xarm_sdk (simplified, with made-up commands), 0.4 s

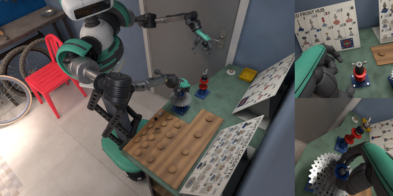R 443 -3 144, 1 2 -100, 55 84 2, 35, tips 12 24 124, 24 72 126, 6 76 126, -10 41 57, -21 41 52. L 526 215 271, -8 -42 -90, -98 19 -1, 40, tips 15 -9 117, 15 -85 118, 6 -43 75, -9 -40 66, -21 -39 60. Base. Camera 567 -792 995, -26 62 -74, 95 28 -10
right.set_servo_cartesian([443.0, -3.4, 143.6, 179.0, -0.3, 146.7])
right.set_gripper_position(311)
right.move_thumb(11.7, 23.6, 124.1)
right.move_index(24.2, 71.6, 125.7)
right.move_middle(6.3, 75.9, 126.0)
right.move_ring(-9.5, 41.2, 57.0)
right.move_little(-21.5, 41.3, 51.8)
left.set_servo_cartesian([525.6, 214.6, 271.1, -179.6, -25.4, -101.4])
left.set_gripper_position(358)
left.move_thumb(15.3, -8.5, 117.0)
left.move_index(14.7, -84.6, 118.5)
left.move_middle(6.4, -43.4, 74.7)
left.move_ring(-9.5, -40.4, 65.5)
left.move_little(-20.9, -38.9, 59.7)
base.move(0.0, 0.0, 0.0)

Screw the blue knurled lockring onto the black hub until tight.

right.set_servo_cartesian([443.8, -2.7, 143.5, 179.1, -0.2, 116.8])
right.set_gripper_position(181)
right.move_thumb(16.2, 35.9, 121.7)
right.move_index(23.2, 65.5, 124.3)
right.move_middle(5.9, 66.7, 123.6)
right.move_ring(-10.2, 43.7, 55.4)
right.move_little(-21.2, 41.4, 51.6)
left.set_servo_cartesian([525.4, 213.6, 271.1, -179.6, -25.4, -101.4])
left.set_gripper_position(356)
left.move_thumb(15.8, -9.0, 117.0)
left.move_index(15.1, -84.1, 118.0)
left.move_middle(6.4, -43.4, 74.6)
left.move_ring(-9.5, -40.4, 64.6)
left.move_little(-20.7, -38.8, 59.7)
